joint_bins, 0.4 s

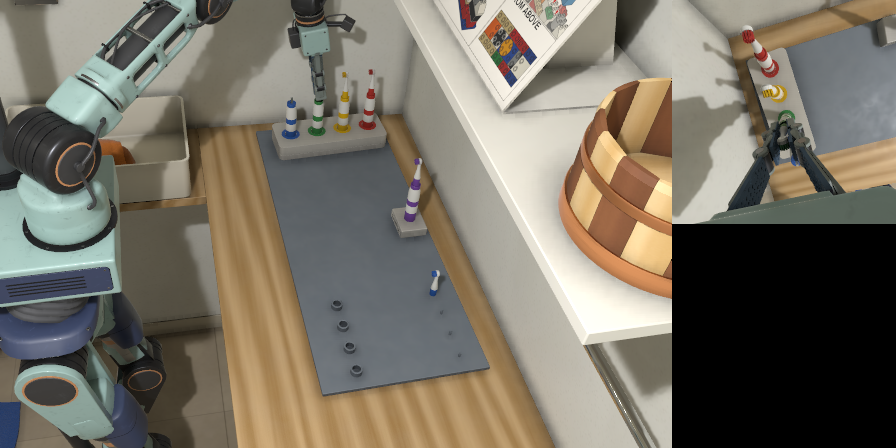R joints -41 62 8 51 -15 61 51, 553 466 167, 16 0 -99, 0 -100 0, 13. Torso joints 435. Base. Camera 204 -951 1132, 20 69 -69, 97 -22 6

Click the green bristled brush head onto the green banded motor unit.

128 130 128 128 128 125 128 0 128 128 128 128
